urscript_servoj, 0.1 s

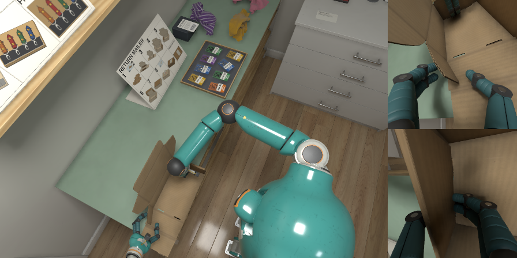R joints 92 34 -92 88 84 -87 -16, 460 -108 866, 3 -31 -95, -1 95 -32, 4, tips 0 -14 144, 12 7 142, -12 8 142. L joints 35 51 -24 87 106 -65 -8, 493 187 882, 17 -81 -57, -89 12 -44, 52, tips 0 34 145, 12 -34 147, -12 -35 147. Torso joints 485. Base. Camera 218 178 2032, 23 -37 -90, -90 -43 -5
servoj([1.6106, 0.5898, -1.6029, 1.5390, 1.4587, -1.5261, -0.2849]) # right
rq_move(247) # right
set_thumb([0.000, -0.014, 0.144]) # right
set_index([0.012, 0.007, 0.142]) # right
set_middle([-0.012, 0.008, 0.142]) # right
servoj([0.6023, 0.8967, -0.4268, 1.5163, 1.8468, -1.1316, -0.1378]) # left
rq_move(150) # left
set_thumb([0.000, 0.034, 0.145]) # left
set_index([0.012, -0.034, 0.147]) # left
set_middle([-0.012, -0.035, 0.147]) # left
set_torso([0.485])
set_base([0.000, 0.000, 0.0000])

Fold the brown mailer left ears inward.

servoj([1.6045, 0.5884, -1.6112, 1.5353, 1.4506, -1.5191, -0.2858]) # right
rq_move(255) # right
set_thumb([0.000, 0.006, 0.134]) # right
set_index([0.012, 0.001, 0.140]) # right
set_middle([-0.012, 0.000, 0.140]) # right
servoj([0.5490, 0.9335, -0.4386, 1.6821, 1.7056, -1.0122, -0.1115]) # left
rq_move(184) # left
set_thumb([0.000, 0.022, 0.143]) # left
set_index([0.012, -0.025, 0.145]) # left
set_middle([-0.012, -0.025, 0.145]) # left
set_torso([0.484])
set_base([0.000, 0.000, -0.0004])
